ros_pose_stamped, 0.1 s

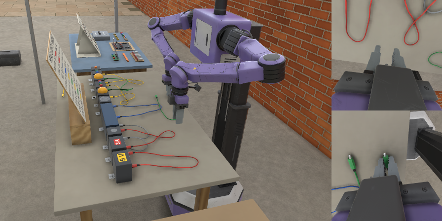R 238 -148 820, 0 0 -100, -99 -11 0, 11. L 364 359 947, 0 0 -100, 3 -100 0, 30. Base. Camera 744 1380 1569, -27 -84 -47, -96 28 5
right_pose: {position: {x: 0.2383, y: -0.1476, z: 0.8197}, orientation: {x: -0.744, y: 0.668, z: 0.002, w: 0.001}}
right_gripper: {position: 0.0109}
left_pose: {position: {x: 0.3639, y: 0.3589, z: 0.9472}, orientation: {x: 1.000, y: 0.013, z: 0.000, w: 0.000}}
left_gripper: {position: 0.0299}
base: {forward: 0.0000, left: 0.0000, turn_left: 0.000}

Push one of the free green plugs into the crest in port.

right_pose: {position: {x: 0.2527, y: -0.1438, z: 0.8606}, orientation: {x: -0.714, y: 0.700, z: 0.002, w: 0.001}}
right_gripper: {position: 0.0000}
left_pose: {position: {x: 0.3636, y: 0.3588, z: 0.9474}, orientation: {x: 1.000, y: 0.013, z: 0.000, w: 0.001}}
base: {forward: 0.0001, left: 0.0000, turn_left: 0.000}
